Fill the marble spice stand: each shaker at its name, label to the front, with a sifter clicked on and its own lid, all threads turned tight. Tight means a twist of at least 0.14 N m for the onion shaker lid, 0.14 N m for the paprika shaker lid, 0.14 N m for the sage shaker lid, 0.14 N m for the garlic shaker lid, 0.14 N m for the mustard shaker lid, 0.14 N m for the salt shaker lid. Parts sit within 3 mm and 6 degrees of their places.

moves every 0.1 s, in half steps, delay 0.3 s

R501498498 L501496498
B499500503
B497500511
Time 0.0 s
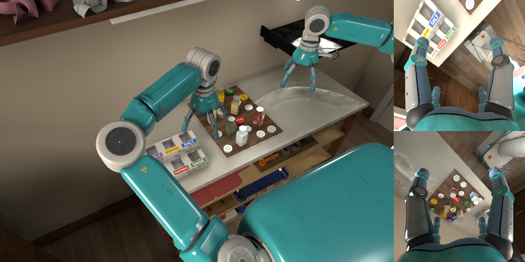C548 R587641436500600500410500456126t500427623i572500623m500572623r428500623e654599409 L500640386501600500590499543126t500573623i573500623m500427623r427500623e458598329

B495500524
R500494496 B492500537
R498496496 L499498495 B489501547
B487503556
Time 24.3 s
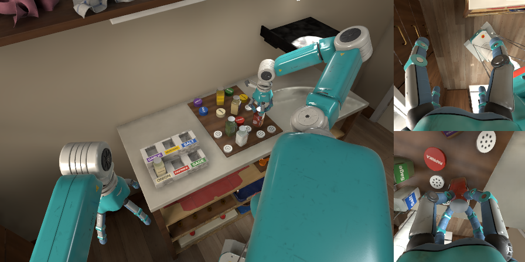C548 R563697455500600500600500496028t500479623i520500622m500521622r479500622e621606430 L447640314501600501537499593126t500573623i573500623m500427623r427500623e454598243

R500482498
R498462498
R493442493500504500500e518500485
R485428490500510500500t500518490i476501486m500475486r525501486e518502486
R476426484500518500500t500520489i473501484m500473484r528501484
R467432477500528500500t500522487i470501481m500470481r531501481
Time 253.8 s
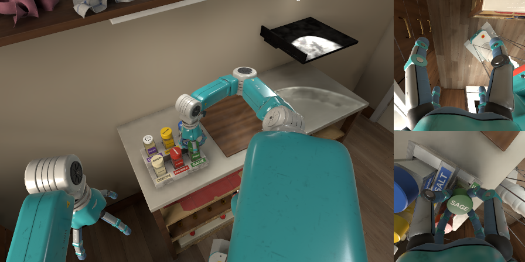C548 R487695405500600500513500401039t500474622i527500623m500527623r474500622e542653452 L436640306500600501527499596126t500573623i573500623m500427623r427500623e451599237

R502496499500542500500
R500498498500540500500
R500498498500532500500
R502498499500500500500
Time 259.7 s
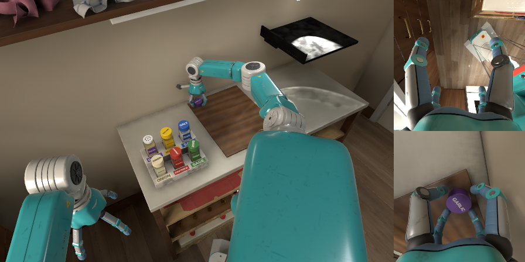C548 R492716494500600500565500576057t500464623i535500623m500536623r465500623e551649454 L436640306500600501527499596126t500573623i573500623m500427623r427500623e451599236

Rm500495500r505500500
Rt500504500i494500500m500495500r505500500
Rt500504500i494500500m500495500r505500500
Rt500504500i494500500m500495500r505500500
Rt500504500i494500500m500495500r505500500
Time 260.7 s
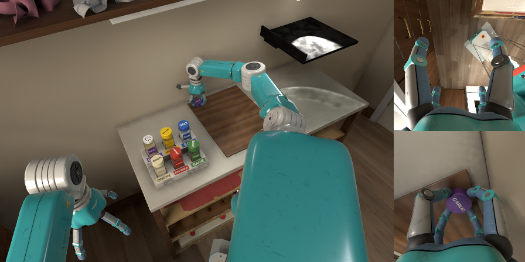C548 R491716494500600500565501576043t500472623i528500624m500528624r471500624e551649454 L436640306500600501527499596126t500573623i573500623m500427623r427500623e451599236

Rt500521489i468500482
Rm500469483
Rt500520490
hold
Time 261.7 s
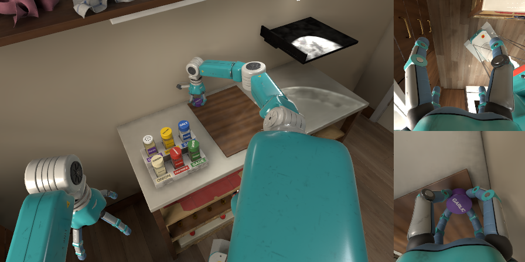C548 R492715494500600499565501576039t500474622i526500622m500527623r473500623e551649454 L436640306500600501527499596126t500573623i573500623m500427623r427500623e451599236

R451434407500420500500
R447438400500408498500
R446442397499406498500
R444444397498408500500
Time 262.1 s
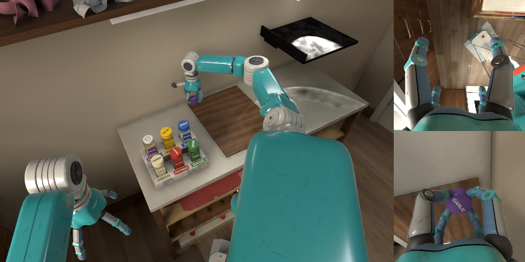C548 R486703484500600500546500589039t500474622i526500622m500527623r473500623e553643455 L436640306500600501527499596126t500573623i573500623m500427623r427500623e451599236

R444444397498408500500
R446444397498408500500
R444446397498408500500
R444448395498406500500
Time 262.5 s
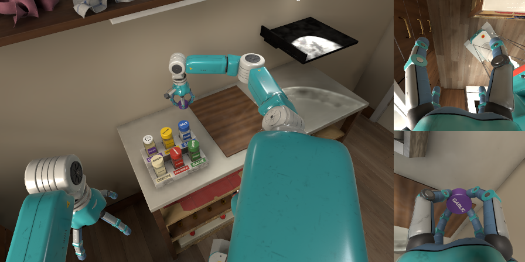C548 R472689459500600500471500596039t500474622i526500622m500527623r473500623e543640454 L436640306500600501527499596126t500573623i573500623m500427623r427500623e451599236

R444450395500408500500e423482472
R444454397500410500500e425464469
R445460399498414500500e425464462
R451472407498422500500e435466463
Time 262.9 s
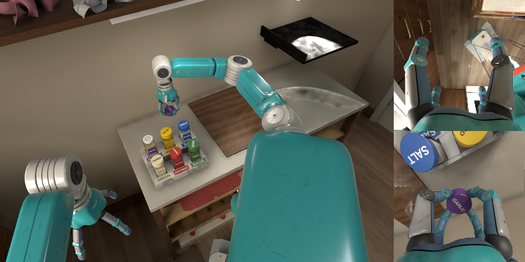C548 R460678437500600500416500555039t500474622i526500622m500527623r473500623e528638449 L436640306500600501527499596126t500573623i573500623m500427623r427500623e451598236

R457482419500434500500e441476462
R465498435500454500500
R472508449500474502500
R485516469500488502500i469501483
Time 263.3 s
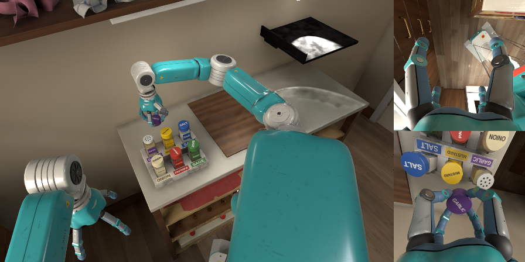C548 R450671418500600500400500503039t500474622i526500622m500527623r473500623e517632443 L436640306500600501527499596126t500573623i573500623m500427623r427500623e451598236

R495516486
R501510496
R502504499
hold
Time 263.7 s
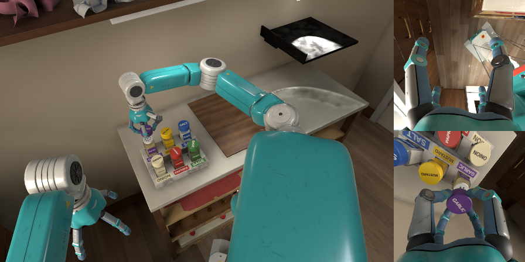C548 R443673407500600500402500479039t500474622i526500622m500527623r473500623e508632437 L436640306500600501527499596126t500573623i573500623m500427623r427500623e451599237

hold
R502498500
hold
hold
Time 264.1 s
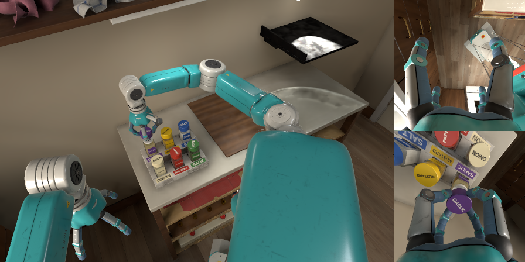C548 R443675406500600500402500479039t500474622i526500622m500527623r473500623e508633437 L436640306500600501527499596126t500573623i573500623m500427623r427500623e451599236

hold
R500498498
R500502498
R500504500
R502506500
R502508499
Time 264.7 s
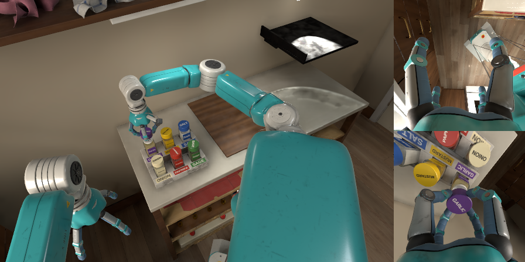C548 R443675406500600500402500479039t500474622i526500622m500527623r473500623e508633437 L436640306500600501527499596126t500573623i573500623m500427623r427500623e451599236

R502508499
R500506500
R500506500
R502508499i469501484r532501483
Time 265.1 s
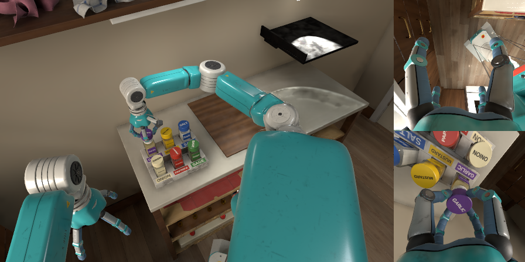C548 R443677406500600500402500479039t500474622i526500622m500527623r473500623e508634437 L436640306500600501527499596126t500573623i573500623m500427623r427500623e451599236

R502508499
R502508500
R502508500
R502508499
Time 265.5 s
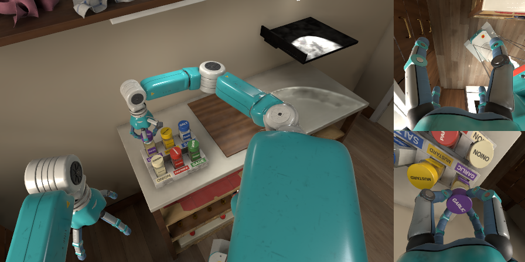C548 R443680406500600500402500479039t500474622i526500623m500527623r473500623e508636437 L436640306500600501527499596126t500573623i573500623m500427623r427500623e451599236

R502506499
R502506499
R502506500
R500508500
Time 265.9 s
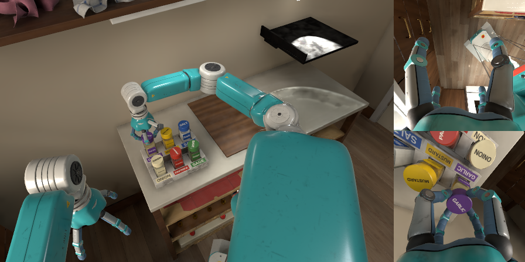C548 R443682406500600500402500479039t500474622i526500623m500527623r473500623e509637438 L436640306500600501527499596126t500573623i573500623m500427623r427500623e451599236

R500508500
R502506500
hold
R502502500500500498500
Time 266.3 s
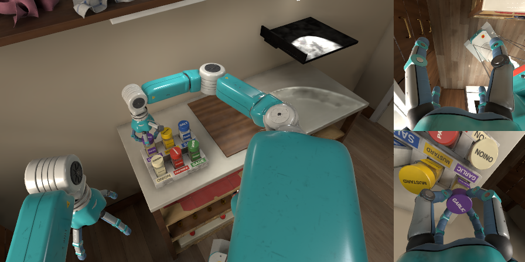C548 R443684406500600500402500479039t500474622i526500623m500527623r473500623e509638438 L436640306500600501527499596126t500573623i573500623m500427623r427500623e451599236

hold
hold
hold
R502502500500522500500
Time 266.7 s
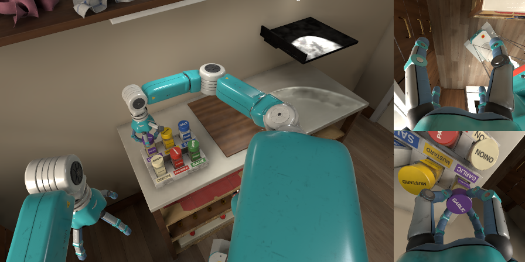C548 R443684406500600500402500479039t500474622i526500623m500526622r473500623e509638438 L436640306500600501527499596126t500573623i573500623m500427623r427500623e451599236

R502502500500550500500
R502502500500578500500t500521490i469501484r532501483
R500502500500596500500i469501484r532501483
R500502500502604500500i469501484r532501483
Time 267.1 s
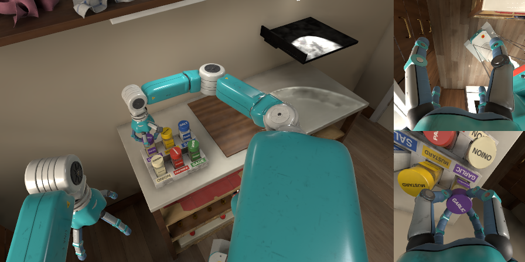C548 R443684406500600500401500490039t500474622i526500623m500526622r473500623e509638437 L436640306500600501527499596126t500573623i573500623m500427623r427500623e451599236

R500502500502608500500i469501484r532501483
R500502500500608502500i469501484r532501483
R500502500500608502500i469501484r532501483
R502502500500608502500i469501484r532501483
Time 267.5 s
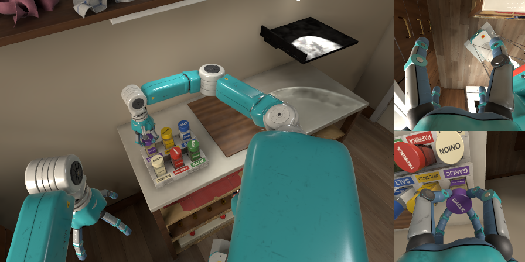C548 R443684406500600500423500564039t500474622i526500623m500526622r473500623e508638437 L436640306500600501527499596126t500573623i573500623m500427623r427500623e451599236

R500502500500608500500i469501484r532501483
R500502500500608500500i469501484r532501483
R500502500502608500500i470501484r532501483
R500502502501608502500i470501484r532501483
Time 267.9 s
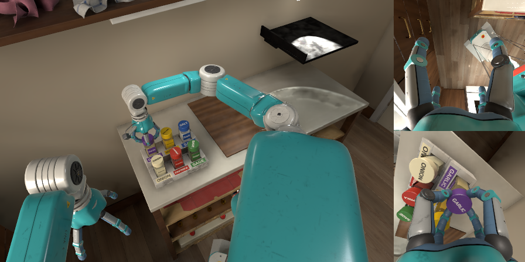C548 R443684406500600500481500598039t500474622i526500623m500526622r473500623e508639437 L436640306500600501527499596126t500573623i573500623m500427623r427500623e451599236

R501502502501608502500i469501484r532501483
R501502502500608502500i470501484r532501482
R501502502500608500500i470501484r532501482
R501502502502608500500i470501484r532501482
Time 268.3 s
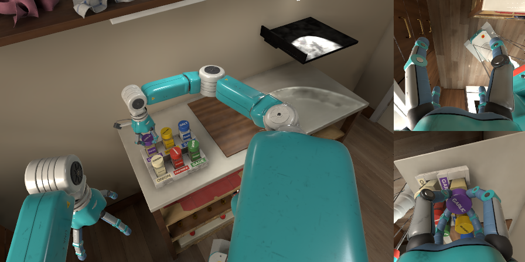C548 R443684406500600500556500583039t500474622i526500623m500526622r473500623e508639437 L436640306500600501527499596126t500573623i573500623m500427623r427500623e451599236

R502502500502608500500i469501484r532501483
R502502500501608502500i469502484r532501483
R501502502501608502500i469502484r531502483
R501502502500606500500i469502484r532502483
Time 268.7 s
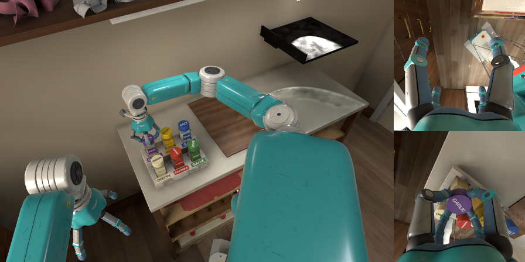C548 R443684406500600500600500509039t500474622i526500623m500526622r473500622e508640437 L436640306500600501527499596126t500573623i573500623m500427623r427500623e451599236

R502502500500606500500i469502484r532502483
R502502500502608500500i469502484r532502483
R502502500502608500500i469502484r532502483
R502502500502608500500i469502484r531502483
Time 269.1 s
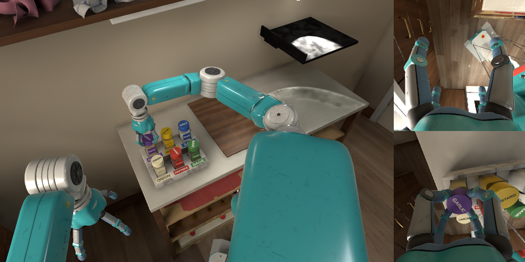C548 R443685406500600500583500445039t500474622i526500623m500526622r473500622e509641437 L436640306500600501527499596126t500573623i573500623m500427623r427500623e451599236

R502502500501608502500i469502484r531502483
R502502500501608502500i469502484r531502483
R502502500500608500500i469502484r531502483
R502502500500608500500i469502484r531502483
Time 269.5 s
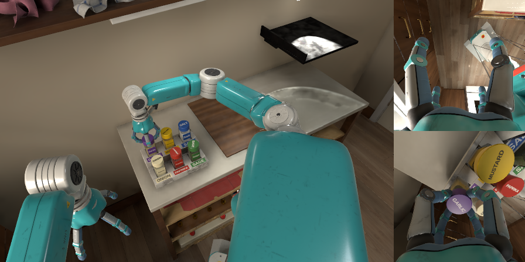C548 R443685406500600500520500402039t500474622i526500623m500526622r473500622e508642437 L436640306500600501527499596126t500573623i573500623m500427623r427500623e451599236

R502502500500602500500t500516493i476501489m500476489r525501489e500516498
R502502500500564500500t500506498i491501497m500491497r509501497
R502502500500524500500t500499500i501500500m500501500r499500500
Rt500498500i502500500m500502500r498500500
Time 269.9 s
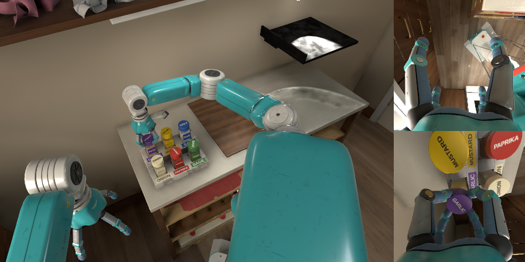C548 R443685406500600500445500416039t500474622i526500623m500526622r473500622e508643437 L436640306500600501527499596126t500573623i573500623m500427623r427500623e451599236

Rt500497500i503500500m500503500r497500500
hold
hold
hold
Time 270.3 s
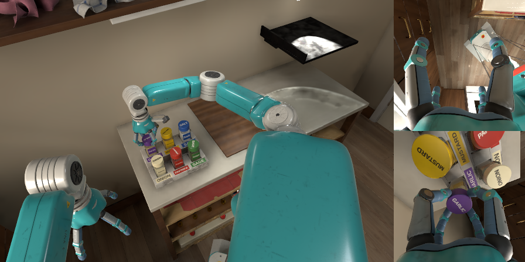C548 R443685406500600500430500428044t500471622i529500623m500529623r471500623e508645437 L436640306500600501527499596126t500573623i573500623m500427623r427500623e451599237

R502496499500496500500t500499500i502500500m500501500r499500500
R500496498500468500500m500502500r499500500
R500496500500438500500i502500500
R500496500500424500500t500499500r499500500
R502496500500422500500
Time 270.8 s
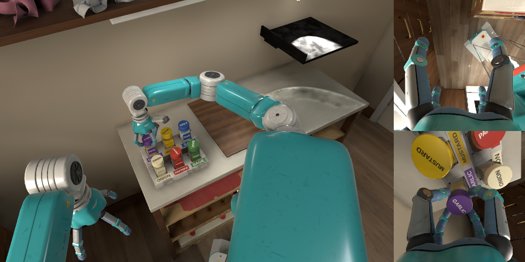C548 R443685406500600500431500428047t500470622i530500623m500530623r469500623e508645437 L436640306500600501527499596126t500573623i573500623m500427623r427500623e451599237

R500496500500420500500
R500498500500426500500
R502498500500454500500
R502496499500482500500
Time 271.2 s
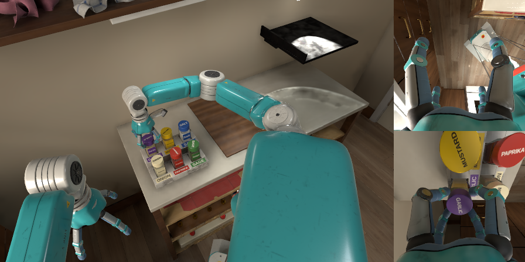C548 R443685406500600500475500403050t500469622i532500623m500532623r468500623e508644437 L436640306500600501527499596126t500573623i573500623m500427623r427500623e451599237

R502496499
Rt500503500i496500500m500497500r504500500
Rt500504501i495500500m500496500
Rr504500500
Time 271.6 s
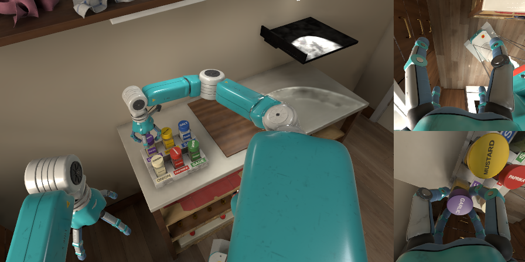C548 R443685406500600500511500401050t500468622i532500623m500532623r468500623e508643437 L436640306500600501527499596126t500573623i573500623m500427623r427500623e451599237

Rt500504500i498500500m500496500r504500500
Rt500501500i501500500m500496500r504500500
Rt500502500i498500500m500499500r501500500
Rt500510497i485500495m500487496r513500496
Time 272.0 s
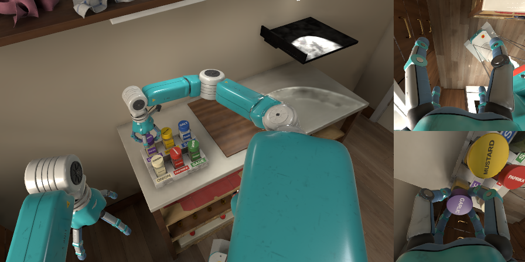C548 R443685406500600500511500401043t500472623i529500623m500529623r472500623e508643437 L436640306500600501527499596126t500573623i573500623m500427623r427500623e451599237

Rt500519492i473500488m500476489r524500489
R502498500500502500500t500523488i467500482m500468483r531500483
R502498500500512500500
R502496499500522500500i469500483m500470484
R500496498500532500500t500521490
R500496500502538500500
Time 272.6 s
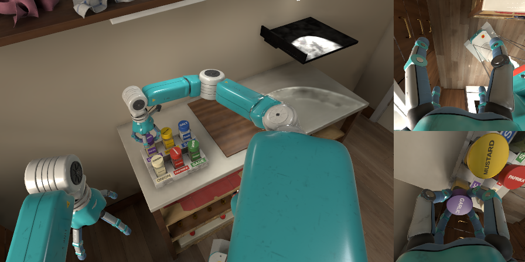C548 R443686406500600500510500401040t500474623i527500623m500527623r474500623e508643437 L436640306500600501527499596126t500573623i573500623m500427623r427500623e451599237

R500496500502542500500
R502496499500542502500
R502496499500542502500
R500496500500540500500
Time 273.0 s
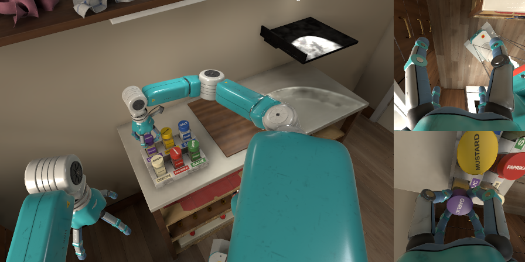C548 R443686406500600500488500401039t500474622i527500623m500527622r474500622e508643437 L436640306500600501527499596126t500573623i573500623m500427623r427500623e451599237

R500496500500532500500
R500496500501522502500
R502498500500498500500
hold
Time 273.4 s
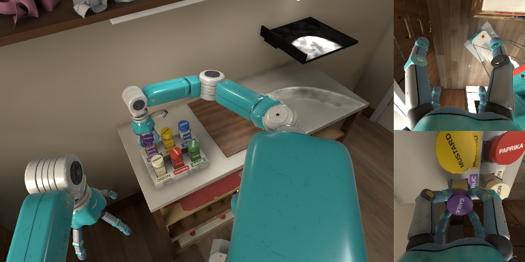C548 R443686406501600500459500409039t500474623i527500623m500527622r474500622e508644437 L436640306500600501527499596126t500573623i573500623m500427623r427500623e451599237

hold
hold
hold
Rt500517492i474500488m500475488r525500488
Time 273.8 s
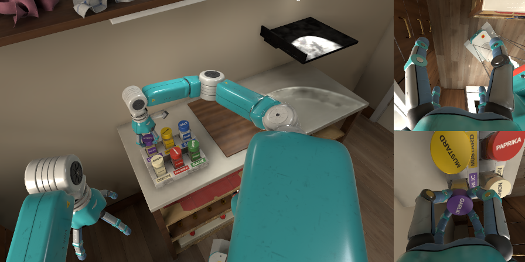C548 R443686406501600500455500410039t500474623i527500623m500527622r474500622e508644437 L436640306500600501527499596126t500573623i573500623m500427623r427500623e451599237

Rt500507498i489500497m500490497r510500497
Rt500499500i501500500m500501500r499500500
Rt500498500i502500500m500502500r498500500
Rt500497500i503500500m500503500r497500500
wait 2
Rm500499500
R500494498t500498500i502500500m500502500r497500500
R500484498t500497500r497500500
R502468499t500497500i503500500m500503500r497500500
R501444496501494502500t500490500i510500500m500510500r490500500e498462501
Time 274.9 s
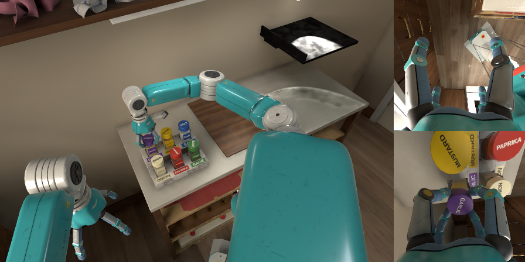C548 R443686406501600500455500411047t500470623i531500623m500530623r470500623e508644436 L436640306500600501527499596126t500573623i573500623m500427623r427500623e451599237

R501424490501488502500e494438499
R497416481500484500500e490420491
R493418469500482500500e486422482 Le500500500
R491428456500482500500e484432475
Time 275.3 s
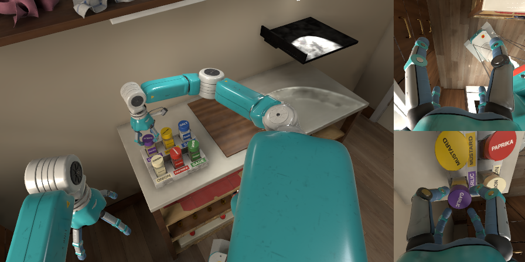C548 R443680406500600500457500410054t500466623i534500623m500534623r466500623e508640437 L436640306500600501527499596126t500573623i573500623m500427623r427500623e451599237

R488440443500482500500t500499500e472448464
R484456432500482500500e467468459
R482470425500482500500e466472454
R482488432500484500500e472476458
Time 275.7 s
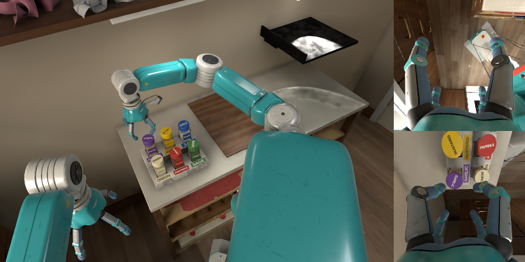C548 R441663400500600501469500405068t500459623i541500623m500541623r459500623e505624433 L436640306500600501527499596126t500573623i573500623m500427623r427500623e451598237

R488504443500488500500e476488465
R492512465498492500500e486504482
R497514487
R500510498500500502500
